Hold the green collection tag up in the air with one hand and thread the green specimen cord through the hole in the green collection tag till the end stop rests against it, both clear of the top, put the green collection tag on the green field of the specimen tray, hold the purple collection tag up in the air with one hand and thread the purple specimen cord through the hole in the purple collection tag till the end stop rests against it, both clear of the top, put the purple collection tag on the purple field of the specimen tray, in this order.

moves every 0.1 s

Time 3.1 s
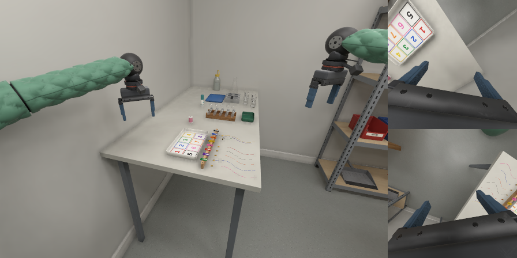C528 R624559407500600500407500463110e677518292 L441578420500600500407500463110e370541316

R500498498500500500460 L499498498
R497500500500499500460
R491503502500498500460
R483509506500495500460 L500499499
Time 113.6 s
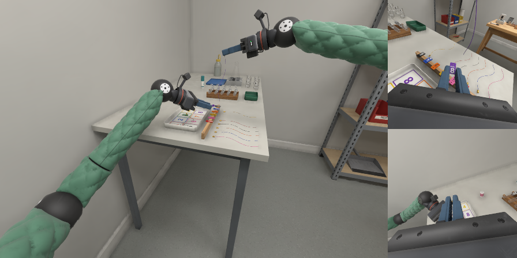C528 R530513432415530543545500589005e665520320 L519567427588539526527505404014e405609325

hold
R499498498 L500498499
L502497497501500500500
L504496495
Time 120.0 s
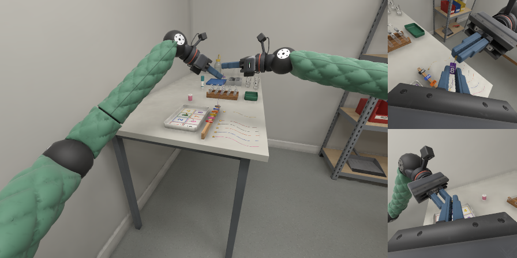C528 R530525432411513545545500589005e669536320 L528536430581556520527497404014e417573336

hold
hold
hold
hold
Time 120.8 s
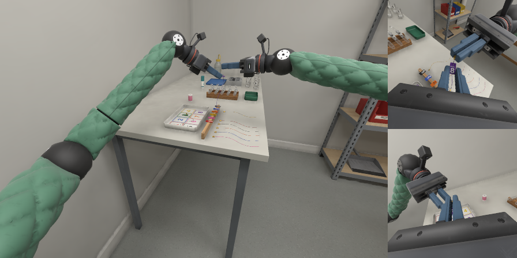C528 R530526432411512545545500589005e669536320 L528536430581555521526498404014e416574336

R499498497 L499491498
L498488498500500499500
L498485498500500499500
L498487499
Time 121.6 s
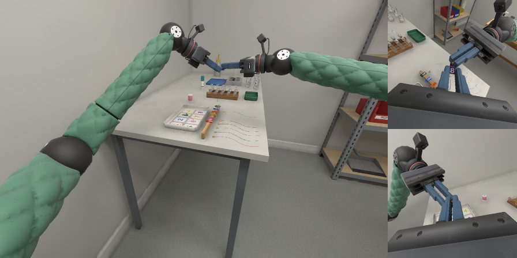C528 R530526431411512545545500589005e669536320 L527529430582554521526497404014e417570337

R500499498500500500500
hold
hold
R499499498500500500510
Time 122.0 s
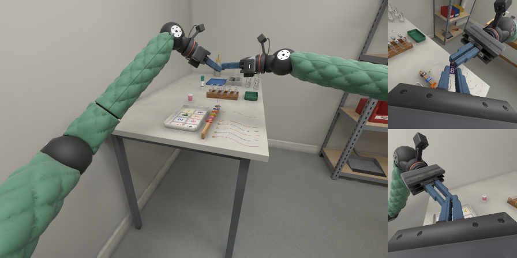C528 R530526432411511545545500589005e669536320 L527529430582554521526497404014e417570337

R499499497500500500508
hold
hold
hold
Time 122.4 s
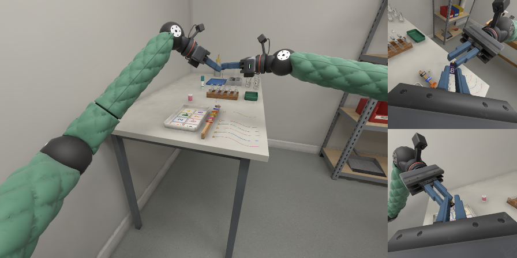C528 R530526432412511545546500589012e669536320 L527529429582554520526497403014e417570337

hold
hold
hold
hold
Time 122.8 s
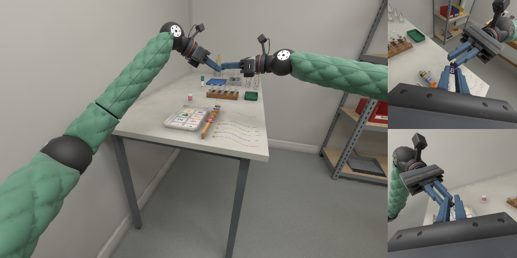C528 R530526432412511545546500589012e669536320 L527529429582554520526497403014e417570337

R500499495 L498498500
R502499494 L497499499
R506499492 L495499499501499500500
R509498492500499499500 L492499497502500501500
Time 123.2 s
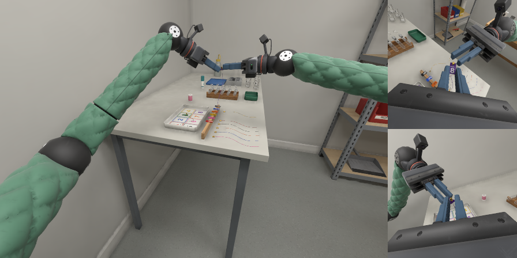C528 R532526430411511545545500589013e670538319 L526529430582554521526498404014e416570336

R512497495 L487499494
R514497498 L482499491501502501500
R515498503 L476499488501505501500
R516498509 L472498484501507501500
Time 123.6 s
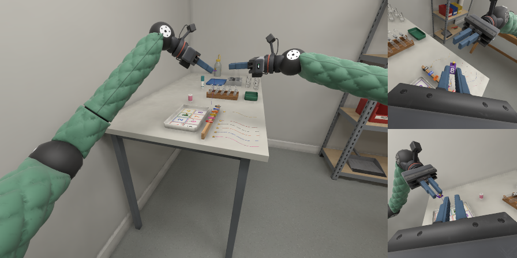C528 R539526432411512545545500589013e672542316 L517529426582554518522500402014e410572335

R516498514 L469497482500509501500
R514497516 L468498481500509501500e485506495
R512497514 L474503483500508500500e487507496
R510498511 L478507488500507500500
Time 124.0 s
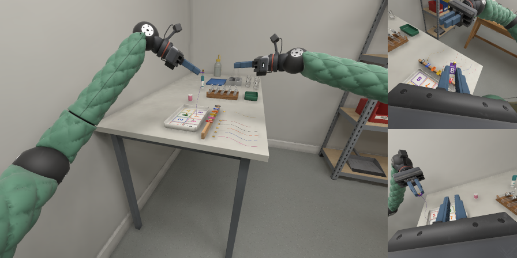C528 R545525439411512544545500589013e672542317 L505530419583555509510501401014e402575332

R506497506 L487512494499505500500
R504497503 L493516498499503500500
R501498500 L498519503
L500519507
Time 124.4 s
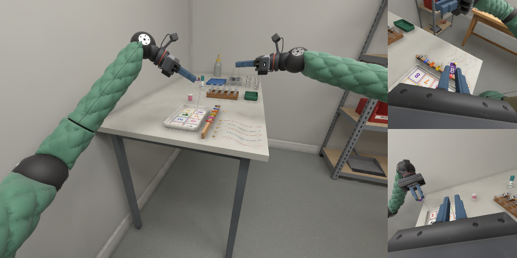C528 R546525440411512544545500589013e672542318 L502538419583555505506500400014e400580331

L502518511
L503517514
L503515516501500501500
L503513518
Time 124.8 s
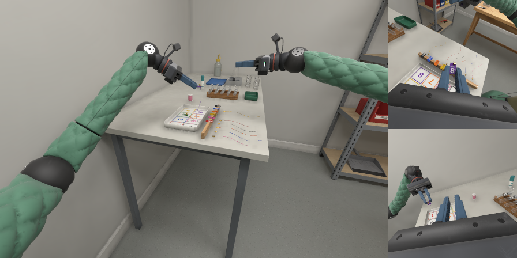C528 R546525440411512544545500589013e672542318 L504546426583556505506500400014e403583332

L503511519500500501500
L504512519500499501500
L503512520
L503511519501500501500
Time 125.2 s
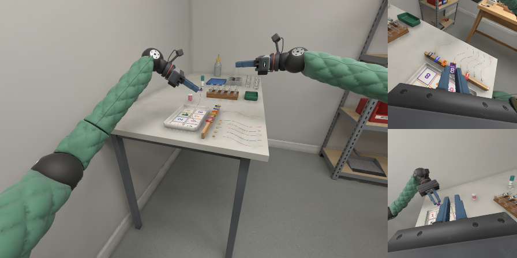C528 R546525440411512545545500589013e672542318 L505551434582556505506500400014e409581334

L503512518500500501500
L503513518500500501500
L503514517500500502500
L503516515
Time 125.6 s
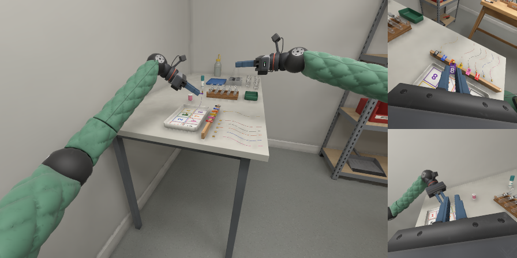C528 R546525440411512545545500589013e672542318 L507557443581558504505500400014e415579335

L502518513501499502500
L502520512
L502520511500500502500
L502520510
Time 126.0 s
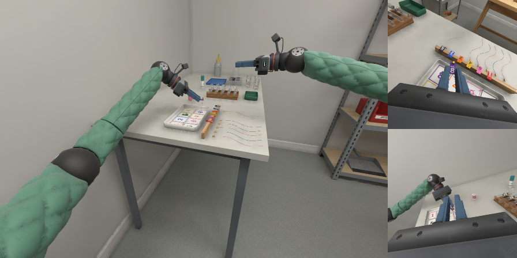C528 R546525440411512545545500589013e672542318 L508568449580560504506500400014e420579336

L502519509500500502500e516495503
L501519509500499502500
L500517508500499503500
L500516507500500505500
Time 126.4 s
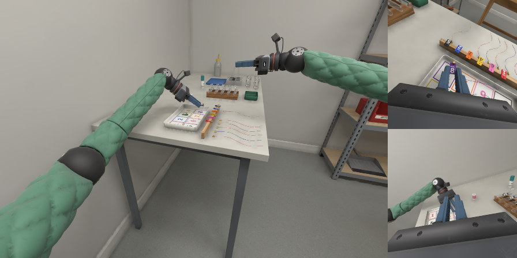C528 R546525440411512545545500589013e672542318 L509577454577563505506500400014e424578337

L500513505500500506500
L500511503500500506500
L499508502500500506500
L498505501500500506500
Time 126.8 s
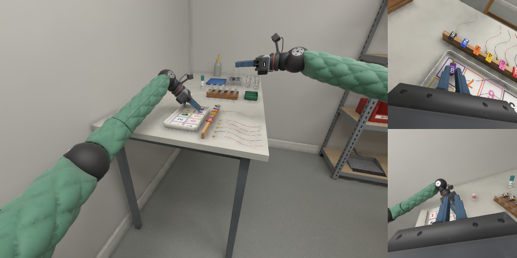C528 R546525440411512545545500589013e672542318 L509582456572569504506500400014e427576338

L499503500
L499502499500500502500
hold
hold
hold
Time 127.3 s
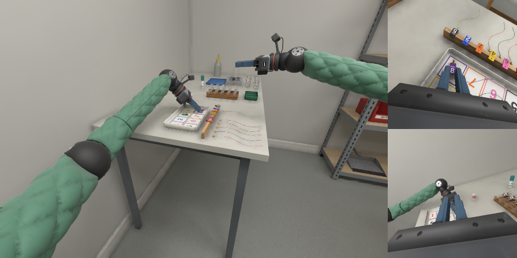C528 R546525440411512544545500589013e671542318 L508583456569572504506500400014e428574338

L500498498
hold
L500498497
hold
